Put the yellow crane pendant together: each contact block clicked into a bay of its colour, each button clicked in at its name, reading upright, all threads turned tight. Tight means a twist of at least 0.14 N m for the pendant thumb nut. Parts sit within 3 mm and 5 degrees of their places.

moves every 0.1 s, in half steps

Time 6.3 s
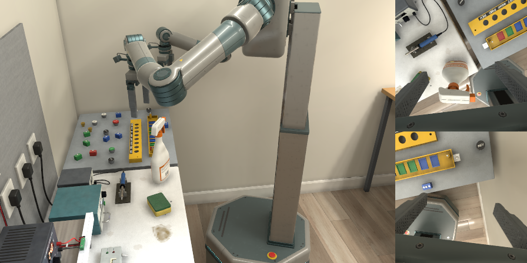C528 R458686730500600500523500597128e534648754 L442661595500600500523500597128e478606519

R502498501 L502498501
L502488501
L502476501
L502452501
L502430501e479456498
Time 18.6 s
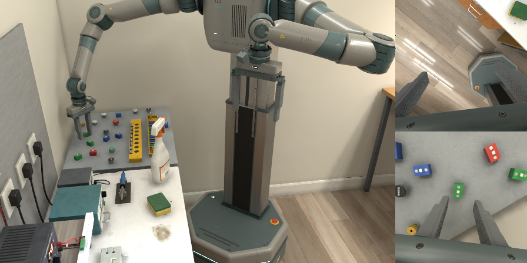C528 R361725654500600500442500418048e389589697 L544628513500600500417500556128e628579511

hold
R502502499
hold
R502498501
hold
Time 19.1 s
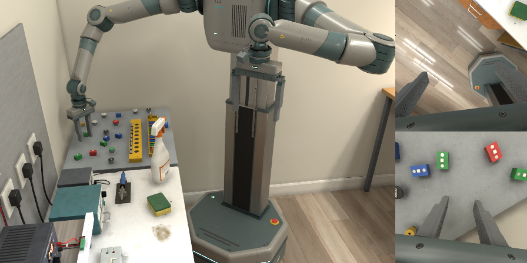C528 R361727654500600500442500419048e389590695 L544628513500600500417500556128e628579511

hold
R523494500500498500500
R546490499500494500500
R575490499500490500500
R591492496501488502500
R587500497500488500500e503500516
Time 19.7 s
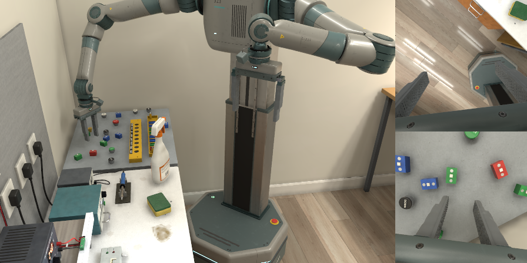C528 R371726653500600500446500416048e389588698 L544628513500600500417500556128e628579511

R570504496500490500500
R542504500
hold
hold
hold
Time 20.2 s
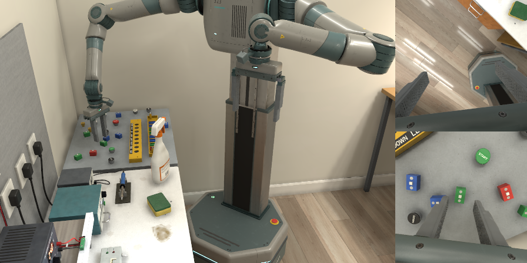C528 R380727653500600500450500414048e389589700 L544628513500600500417500556128e628579511

hold
R512502499500502500485
R520508498
R520522498
R513532500
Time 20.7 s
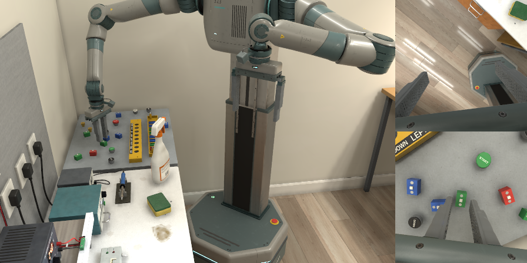C528 R382728652500600500449500414033e390590699 L544628513500600500417500556128e628579511

R504534501
R502528499
R502516501
hold
hold
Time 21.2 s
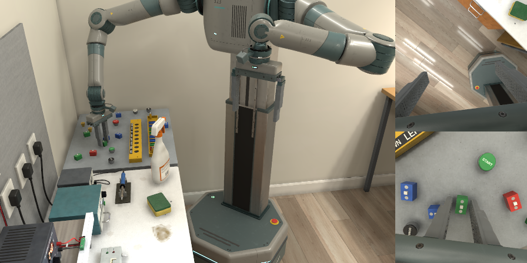C528 R382734652500600500449500414033e390594696 L544628513500600500417500556128e628579511

R502498501
hold
R502498499500500500467
hold
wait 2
R502494501
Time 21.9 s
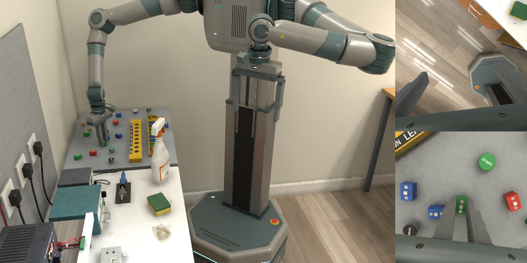C528 R382734652500600500449500414019e390594696 L544628513500600500417500556128e628579511

R502468501
R505440503
R521420500498494501500
R550420500500486500500
R587442497500474500500
